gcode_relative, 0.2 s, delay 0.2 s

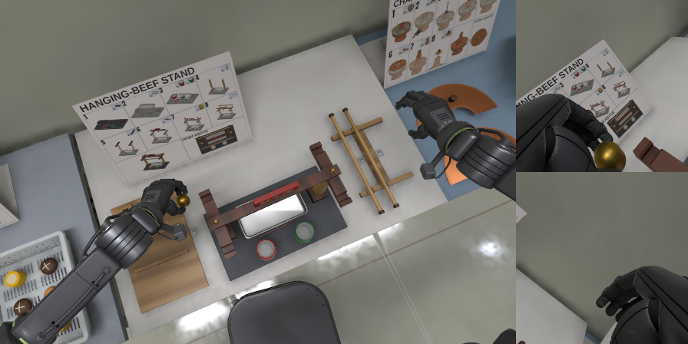R 521 -339 374, 34 3 -94, 94 8 34, 48, tips 7 9 104, 18 70 105, 3 70 105, -10 69 102, -23 71 91. L 487 165 306, -4 -28 -96, -99 16 0, 24, tips 12 -20 105, 18 -58 107, 3 -56 108, -8 -34 55, -18 -33 50. Base. Camera 295 45 1047, 27 -7 -96, -25 -97 0

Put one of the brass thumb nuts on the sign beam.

T1 G91 G1 X0.0 Y0.0 Z0.0 A0.0 B0.0 C0.0 S48.3
T2 G91 G1 X-1.2 Y-46.6 Z2.0 A0.2 B0.1 C-1.7 S8.3
T2 M100 (thumb) 1.6 -7.1 -2.6
